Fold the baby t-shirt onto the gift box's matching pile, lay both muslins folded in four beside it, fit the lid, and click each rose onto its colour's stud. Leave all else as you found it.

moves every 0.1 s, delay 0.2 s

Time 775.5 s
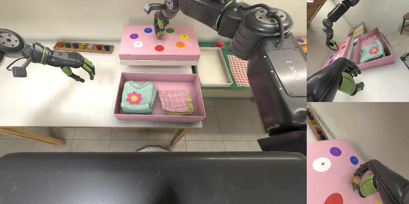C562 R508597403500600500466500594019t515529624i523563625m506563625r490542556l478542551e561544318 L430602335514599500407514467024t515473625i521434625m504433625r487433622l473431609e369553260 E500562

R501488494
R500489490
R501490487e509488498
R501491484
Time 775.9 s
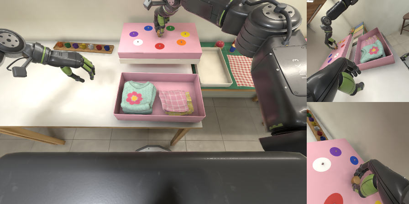C562 R508593401500600500466500594019t515529624i523563625m506563625r490542556l478542551e563542317 L429602335514599500407514466024t515473625i521434625m504433625r487433622l473431609e369553260 E500562

R501491481
R501492478
R501494475
R500495472
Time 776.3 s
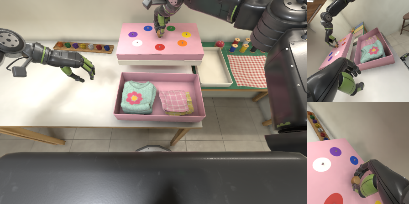C562 R508590395500600500466500594019t515529624i523563625m506563625r490542556l478542551e568537316 L430602335514599500407514467024t515473625i521434625m504433625r487433622l473431609e369553260 E500562

R500496470499500500500
R500496469
R501498467499501500500e515490493
R501498465e514490493
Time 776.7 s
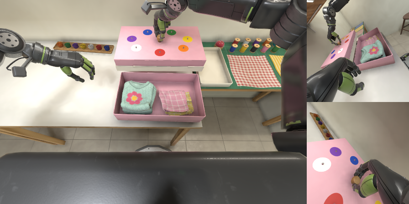C562 R508588383500600500466500594019t515529624i523563625m506563625r490542556l478542551e576533314 L429602335514599500407514466024t515473625i521434625m504433625r487433622l473431609e369553261 E500562

R501499464e514492493
R500500463e512494494
R500500463499500501500e511494494
R500500463e510495494
